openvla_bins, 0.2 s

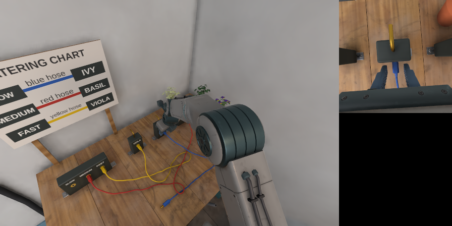R -27 93 807, -21 51 83, 76 -45 47, 36. Base. Head 46 43. Camera 1550, 0 -73 -68

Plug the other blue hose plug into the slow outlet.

132 131 102 128 114 114 84 128 128 128 128 128
